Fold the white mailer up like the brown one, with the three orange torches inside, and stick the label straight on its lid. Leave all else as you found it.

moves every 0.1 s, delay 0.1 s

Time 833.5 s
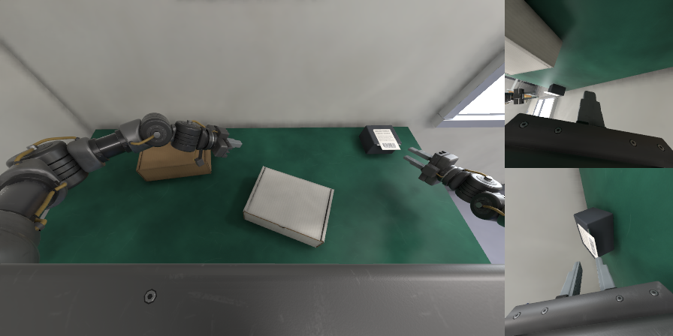C557 R649648366463532587501594466026e652583260 L488640368566564540448500585000e388590309 E500557

hold
hold
R495512512
R490522524
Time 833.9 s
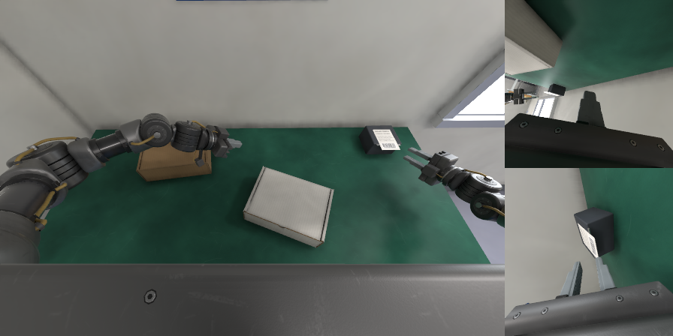C557 R649650367463532587501594466026e652584262 L488640368566564540448500585000e389591309 E500557

R486524532
R488517531500501500497
R490511524
R493507517
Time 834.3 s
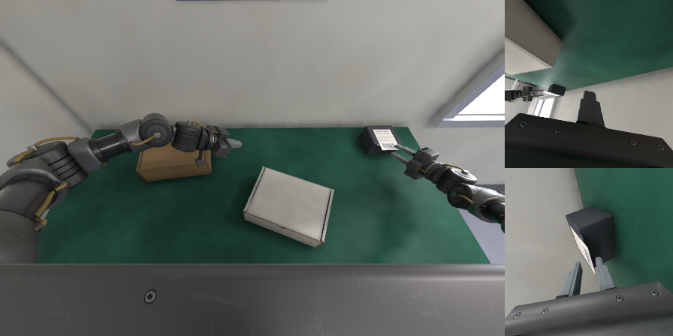C557 R644657378463532587500594466023e644593271 L488640368565564540448500585000e389591309 E500557

R497503509
hold
hold
R499500499500500500477
